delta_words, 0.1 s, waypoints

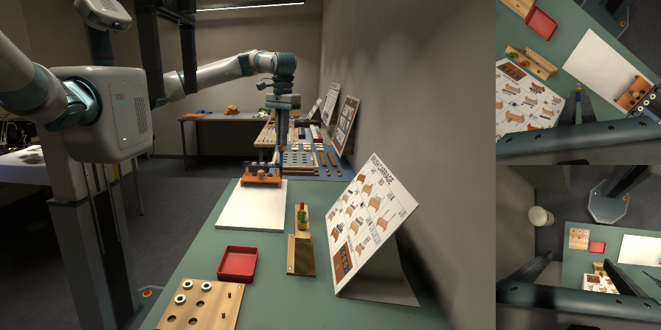R -132 16 522, 0 100 0, 20 0 98, 128. L 114 221 955, -1 100 1, -58 -1 81, 11. Base. Camera 528, -1 30 95, 100 3 0

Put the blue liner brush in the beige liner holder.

R right 0 L right 18 near 72 tipright 1 close 11 B500500500
